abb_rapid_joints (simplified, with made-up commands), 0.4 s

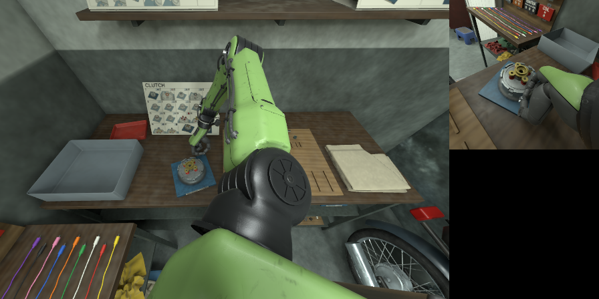R joints -64 115 83 44 80, 354 -427 92, -32 11 -94, 64 76 -13, 1, tips 17 34 107, 19 56 108, 7 44 65, -10 42 58. Torso joints 791. Base. Head -66 52. Camera 81 -69 689, 25 -56 -79, -91 -41 0
MoveAbsJ [-63.7,115.1,82.8,43.9,80.2], v10, fine, tool0;
g_MoveTo 0.8;
Set_thumb [16.9,34.0,106.5];
Set_index [18.7,55.7,108.1];
Set_middle [6.6,43.9,65.1];
Set_ring [-9.8,42.0,57.7];
Set_torso [791.3];
Set_base [0.0,0.0,0.0];
Set_head [-66.0,52.1];

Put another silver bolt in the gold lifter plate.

MoveAbsJ [-62.9,122.9,86.7,50.3,74.0], v150, fine, tool0;
g_MoveTo 0.0;
Set_thumb [16.9,37.1,105.2];
Set_index [19.5,51.4,105.1];
Set_middle [6.6,44.0,65.2];
Set_ring [-9.8,41.7,57.5];
Set_base [-0.1,0.0,0.0];
